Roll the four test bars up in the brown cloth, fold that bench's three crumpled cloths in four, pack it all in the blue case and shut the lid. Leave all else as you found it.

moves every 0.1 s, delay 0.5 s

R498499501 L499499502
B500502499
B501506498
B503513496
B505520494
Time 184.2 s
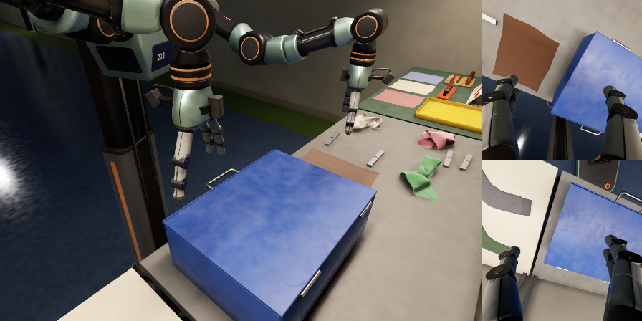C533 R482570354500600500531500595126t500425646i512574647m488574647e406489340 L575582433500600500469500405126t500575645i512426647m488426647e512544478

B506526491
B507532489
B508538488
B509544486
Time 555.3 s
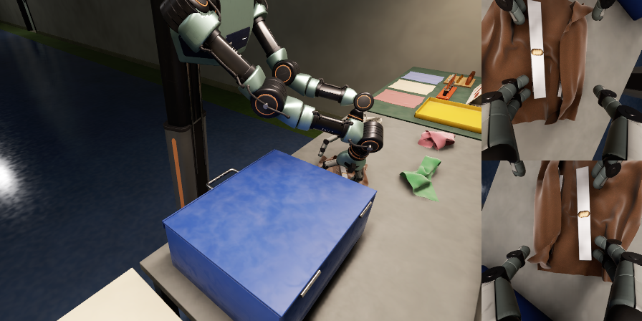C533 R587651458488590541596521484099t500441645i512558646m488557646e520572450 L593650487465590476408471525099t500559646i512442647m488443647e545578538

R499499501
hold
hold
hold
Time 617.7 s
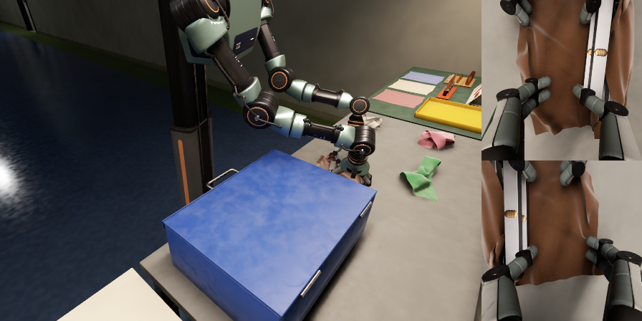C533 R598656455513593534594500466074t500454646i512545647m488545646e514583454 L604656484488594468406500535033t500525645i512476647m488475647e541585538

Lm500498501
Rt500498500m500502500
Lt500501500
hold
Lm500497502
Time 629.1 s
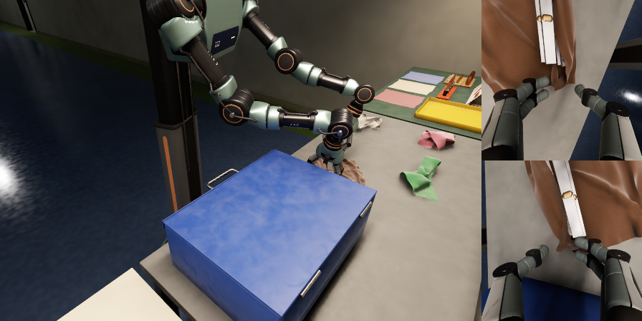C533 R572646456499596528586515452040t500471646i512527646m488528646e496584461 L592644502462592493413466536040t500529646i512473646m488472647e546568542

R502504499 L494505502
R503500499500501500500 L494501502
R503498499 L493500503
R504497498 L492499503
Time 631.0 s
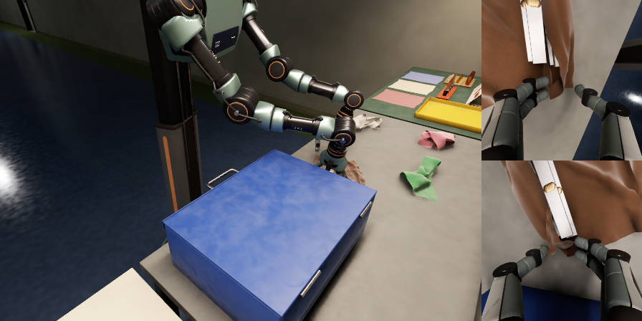C533 R576652454500597525583514445039t500471646i512527646m488528646e499582459 L587651504464593492412469535039t500529646i512473646m488473647e538576544

R497497502t500506498i500495498m500495498 L502498499t500492497i500506498m500506498
Rt500510496i500491497m500491497 L501498500t500486494i500511496m500511496
R497498502t500512495i500490496m500490496 L501499500t500480490i500516494m500516494
R496498502t500503499i500497499m500497499 L502499500t500487494i500511496m500511496
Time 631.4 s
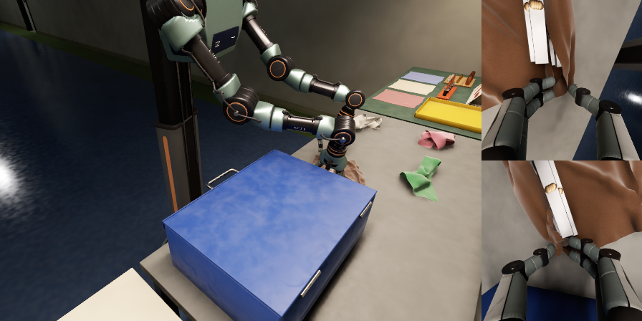C533 R575651454500597525583514445015t500483645i512516646m488516647e499582459 L588650504464593492412469535018t500518645i512482646m488482646e540575544

R496498503t500497502i500502501m500502501 L503499500t500496499i500504499m500505499
R497498502t500495503i500503502m500504502 L502499500t500501502i500500501m500501500
Rt500496502 Lt500503503i500498502m500499501
L499499500t500504503i500498502m500498501
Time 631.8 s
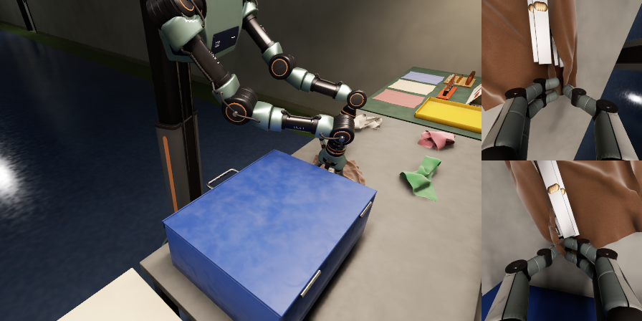C533 R575651455500597525583514445000t500494641i512508644m488508644e498583460 L589650503464593492412469535000t500503640i512493643m488493643e541573543

Rt500499501m500501501 Lt500505503i500498502m500498502
Rt500499501 Li500498501
Rt500499501i500501501m500501501 Lt500503502i500498501m500498501
hold
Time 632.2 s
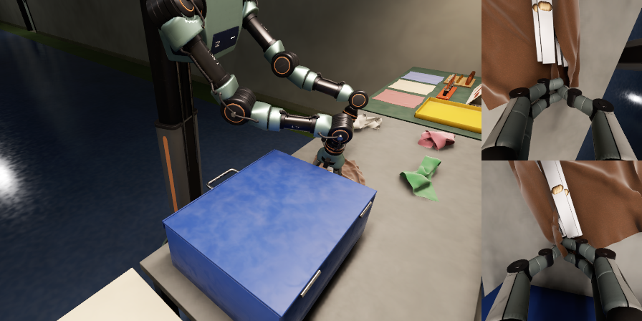C533 R574650455500597525583514446002t500490644i512510645m488510645e497584461 L590650503464593492412469536000t500503641i512493644m488494644e543571543

Lt500502501
Lm500499501
hold
hold
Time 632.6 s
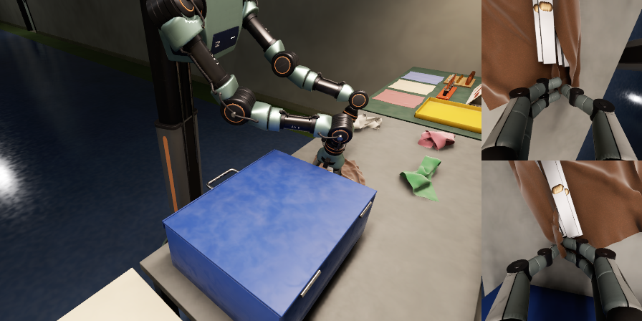C533 R574650455500597525583514446005t500489645i512510646m488511646e497584460 L590650503464593492412469535000t500508644i512491645m488491646e544571543

Li500499501
Rt500499500
hold
Rt500504499i500496499m500496499 L499498501t500502501i500499500m500499500
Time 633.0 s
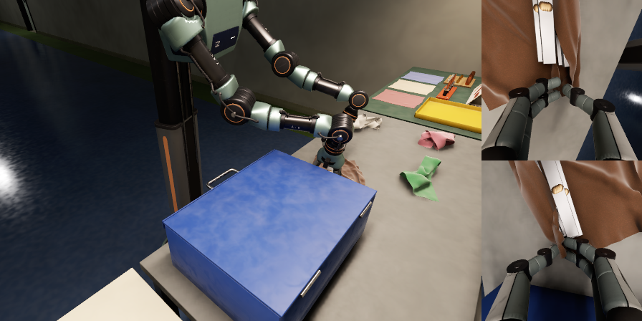C533 R574650455500597525583514446006t500489645i512511646m488511646e497584460 L590650503464593492412469535002t500509645i512490646m488490646e544571543

R499498501t500514494i500489496m500489496 L499497500500500499500t500507501i500494500m500494500
Rt500522488i500482492m500483492 L500496500499500498500t500514501i500488500m500487500
Rt500523486i500481490m500481490 Lt500515500i500486500m500486500
R498498501t500520488i500482491m500484492 L500497500
Rt500519488i500482491 L500497499500500499500
Rt500520487i500481490 L500496499
R499499501m500485492 L499497500499500499500
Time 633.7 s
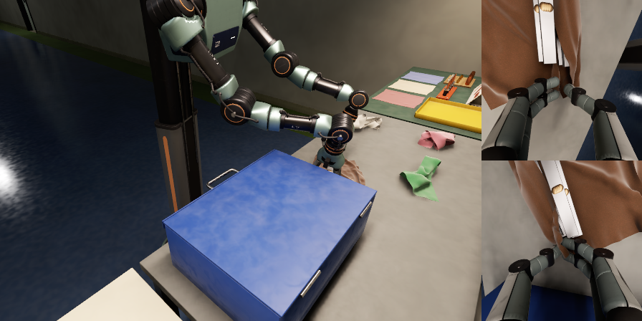C533 R574650455500597525583514446000t500496642i512506645m488504644e497584461 L591650503465593491411471536014t500516646i512485647m488485646e543572543

R499498501 L499497500499500499500
hold
Ri500480490
hold
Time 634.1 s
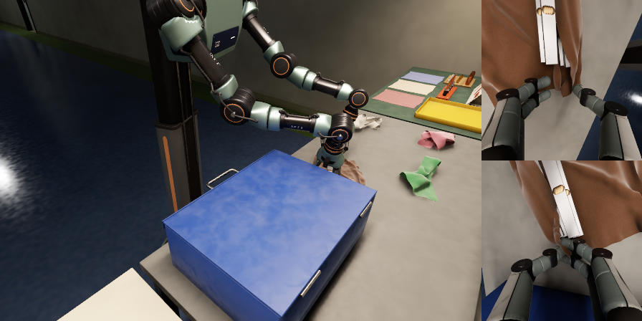C533 R573650456500597525583514446000t500498641i512506645m488501643e497584461 L591649502467594491411472536034t500526645i512475647m488475647e542572543

hold
hold
Rt500520487
R500497500
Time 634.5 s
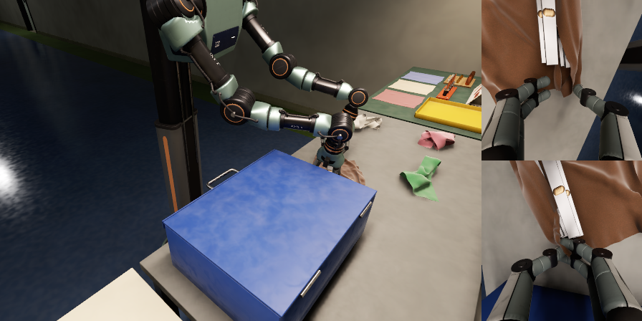C533 R573650456500597525583514446000t500498641i512505645m488501643e497584461 L591648502467594490411473536035t500526645i512474647m488475647e541573543

R502494499
R503492499500499499500
R503493499500498499500
R504495499500497498500
R504496499499497498500
R504496499499497498500
R504496499500496498500
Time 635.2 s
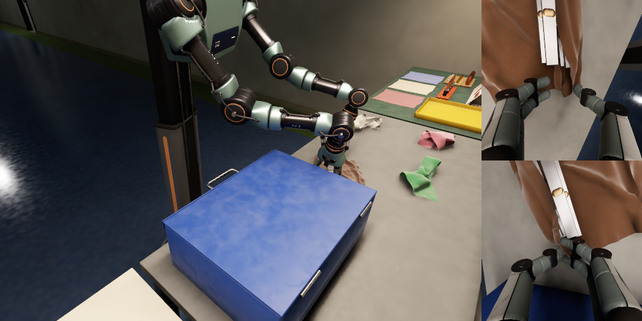C533 R575648455500597525583514446000t500498641i512505645m488501643e497583461 L591648502467594490411473536035t500526645i512474647m488475647e542573543

R504497499500496498500
R504498499500497498500
R503498499500496498500
R503497498500496498500
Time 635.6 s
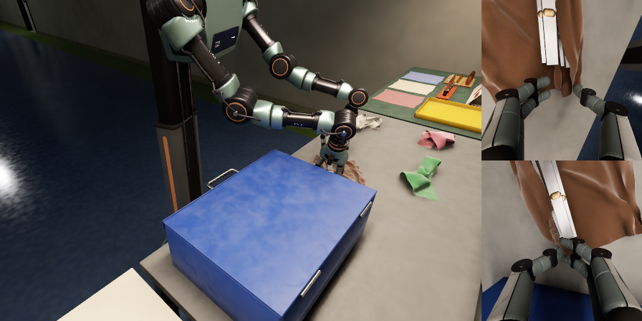C533 R577647455501597524585512449000t500498641i512505645m488501643e499582460 L591648502467594490411473536035t500526645i512474647m488475647e542573543

R503497499500497498500
hold
hold
hold
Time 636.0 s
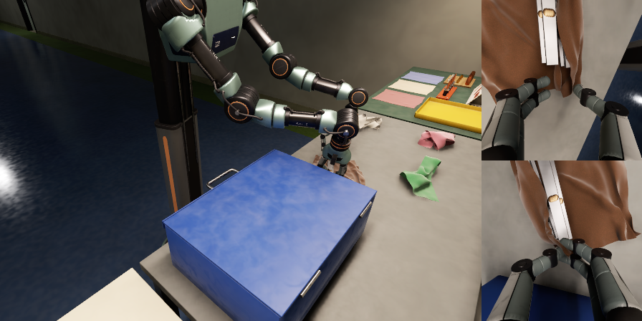C533 R579646454503597525588509454000t500498641i512505645m488501643e500581460 L591648502467594490411473536035t500526645i512474647m488475647e542573543

hold
hold
hold
hold
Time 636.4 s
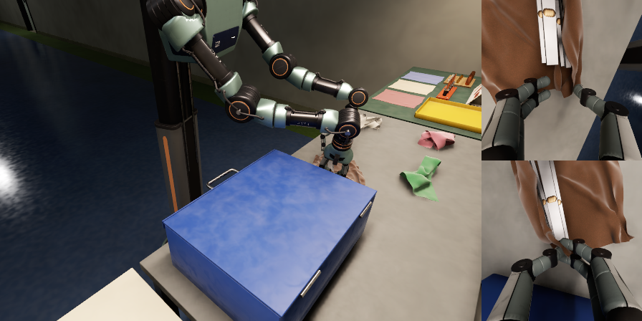C533 R580646454503597525590508457000t500498641i512505645m488501643e500581459 L591648502467594490411473536035t500526645i512474647m488475647e542573543

R499499500
hold
hold
hold
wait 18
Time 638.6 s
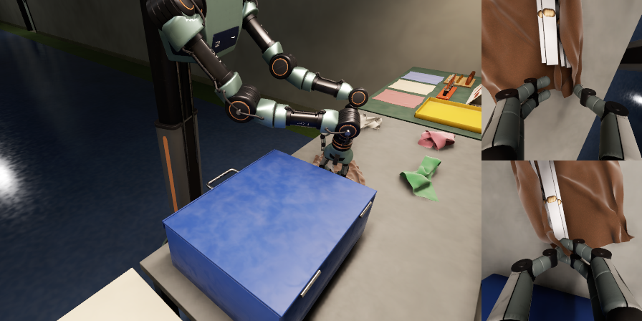C533 R580646454503597525590508457000t500498641i512505645m488501643e500581459 L591648502467594490411473536035t500526645i512474647m488475647e542573543

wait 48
L499491501498503499500
L499484501496507498500
L498486502494511497500
L497493502493513497500
L498497503492514497500
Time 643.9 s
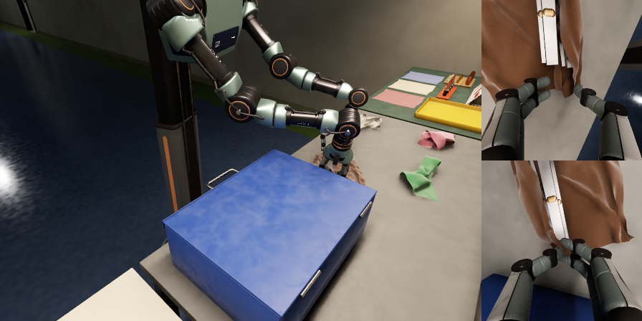C533 R580646454503597525590508457000t500498641i512505645m488501643e500581459 L591648502467594490411473536035t500526645i512474647m488475647e542573543

L498498502492514497500
L498498503492514497500
L498497502492514497500
L499497502492514497500
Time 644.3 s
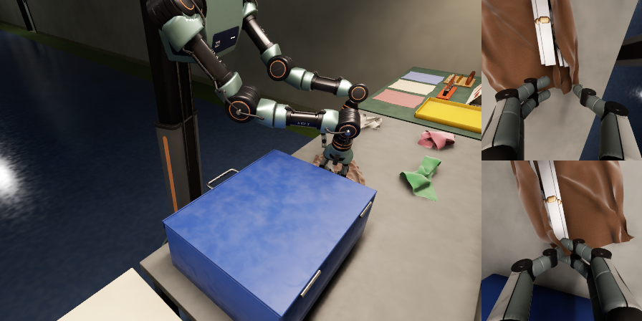C533 R580646454503597525590508457000t500498641i512505645m488501643e500581459 L591644503469594488415478548035t500526645i512474647m488475647e538577545

L498497502492514497500
L498497502492514497500
L498498502492514497500
L499497502492514497500
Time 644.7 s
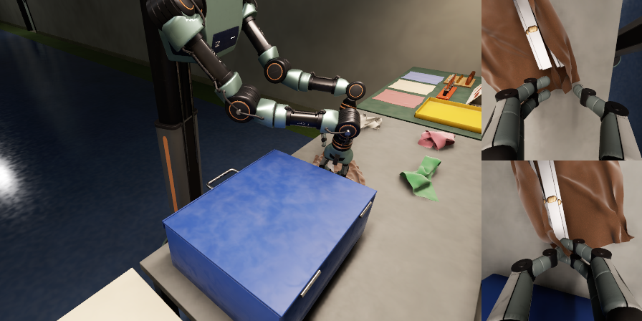C533 R580646454503597525590508457000t500498641i512505645m488501643e500581459 L591644503470594483426489566035t500526645i512474647m488475647e536579547

L499497503492514497500
L498497502492514497500
L498498502492514497500
hold
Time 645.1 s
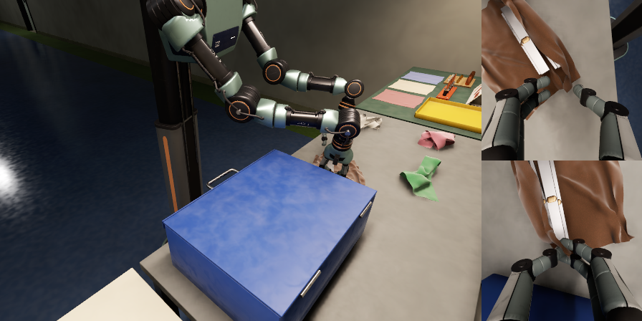C533 R580646454503597525590508457000t500498641i512505645m488501643e500581459 L591643504471593479439499579035t500526645i512474647m488475647e535580549

L499499501498503500500
hold
hold
hold
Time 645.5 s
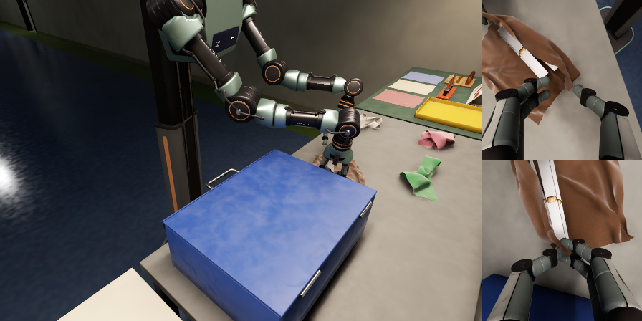C533 R580646454503597525590508457000t500498641i512505645m488501643e500581459 L591642504470592473459513590035t500526645i512474647m488475647e535581551

hold
hold
hold
hold
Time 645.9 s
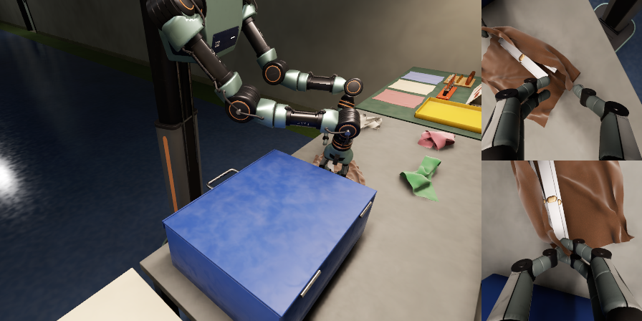C533 R580646454503597525590508457000t500498641i512505645m488501643e500581459 L591642505469591472464516592035t500526645i512474647m488475647e535581552

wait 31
L499499501500501499500t500499500i500501500m500501500
L499503502498505497500t500495500i500505500m500505500
L498507503496508495500
L498509504496509495500t500495500i500505500m500505500
L499509504497509495500t500497499
L499509503498506497500t500491497i500507498m500507498
L499508501t500498499i500502499m500502499
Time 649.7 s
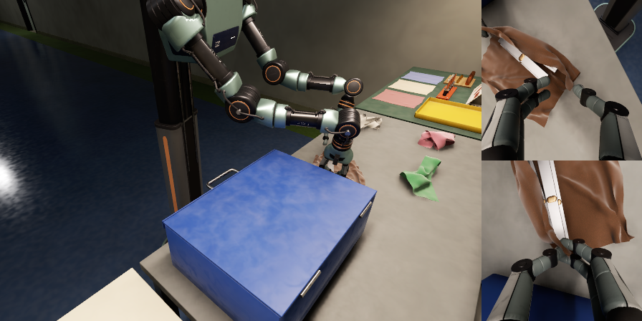C533 R580646454503597525590508457000t500498641i512505645m488501643e500581459 L591642505469591472465516592034t500526645i512475647m488475647e535582552

L499507500t500494499i500505499m500505499
L499506500t500504502i500498501m500498501
L499506500
L499507500m500497501
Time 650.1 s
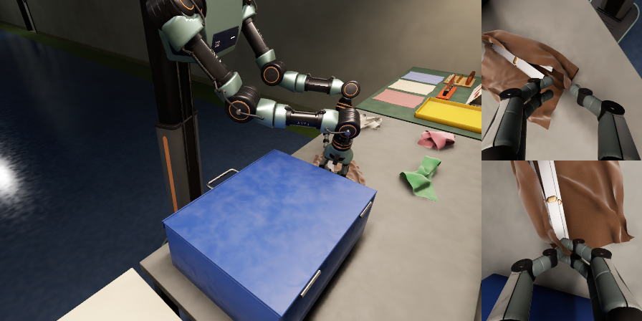C533 R580646454503597525590508457000t500498641i512505645m488501643e500581459 L591646506472592471478523595023t500520645i512480647m488480647e534583553

L499507501
L499506501
L499503500
hold
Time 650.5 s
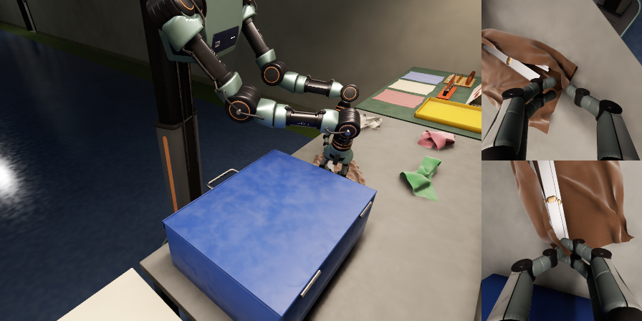C533 R580646454503597525590508457000t500498641i512505645m488501643e500581459 L591650506472592471479523595017t500517644i512483646m488484646e534582553

hold
hold
hold
hold
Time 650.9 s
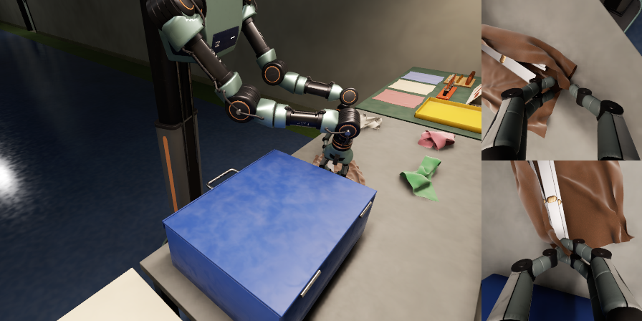C533 R580646454503597525590508457000t500498641i512505645m488501643e500581459 L591653506472591471479523595021t500520645i512481646m488482646e535582553

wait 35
L500498504495500501500t500505500i500495500m500495500
L500497506491500502500
L500499507491499502500
L500501505494499502500
L499503502i500499500m500499500
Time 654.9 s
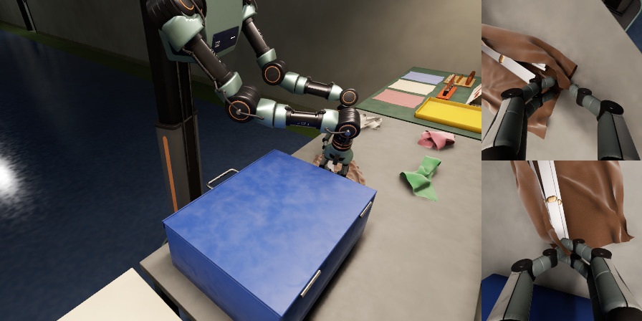C533 R580646454503597525590508457000t500498641i512505645m488501643e500581459 L591653506472592471479523595021t500520645i512481646m488481646e535582553

L499503499
L498503497
L499501496
L499499495499500500500
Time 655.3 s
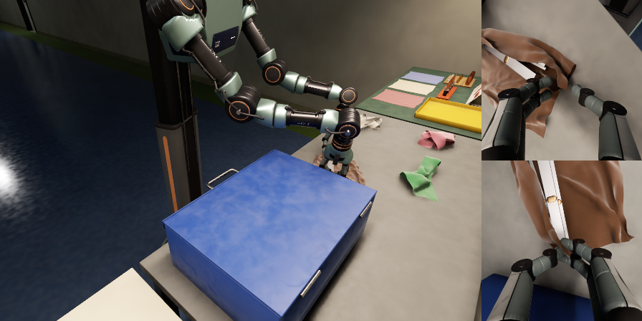C533 R580646454503597525590508457000t500498641i512505645m488501643e500581459 L591653508470587462478532592031t500525645i512477646m488477647e536583558

L500498495
L499498495
L499498495
hold
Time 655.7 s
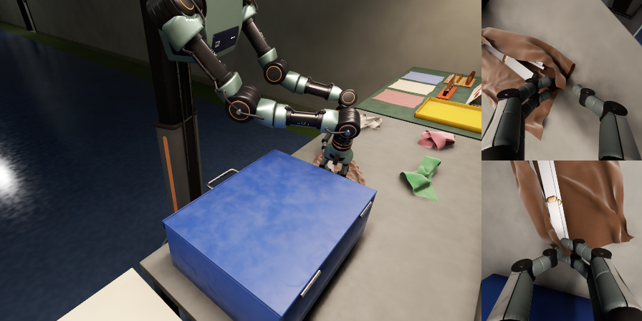C533 R580646454503597525590508457000t500498641i512505645m488501643e500581459 L591654507469587461477533591031t500525645i512476646m488476647e537582557

L499498499
hold
hold
hold
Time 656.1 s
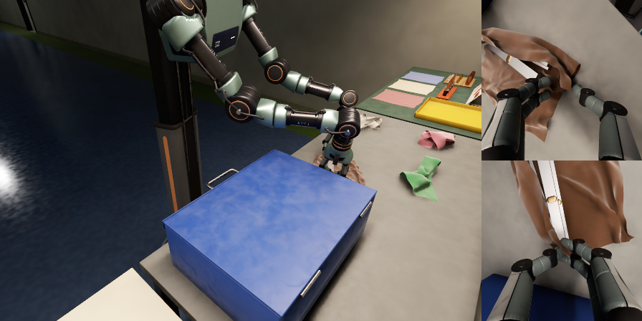C533 R580646454503597525590508457000t500498641i512505645m488501643e500581459 L591654505469586460477534591031t500525645i512476646m488476647e538581556

hold
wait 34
L498499501t500495500i500505500m500505500
L497498502
Lt500495500m500505500
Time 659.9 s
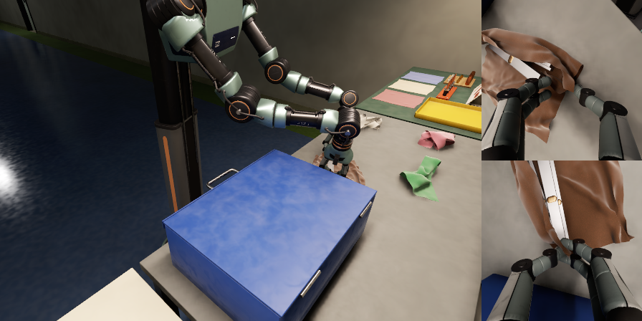C533 R580646454503597525590508457000t500498641i512505645m488501643e500581459 L591654504469586460477534591031t500525645i512476646m488476647e538581555

L497498502t500495500i500505500m500505500
L498498502t500495500i500505500m500505500
L498498502t500495500m500505500
L498498502t500495500i500505500m500505500
L497498502t500495500i500505500m500505500
L497498502t500495500i500505500m500505500
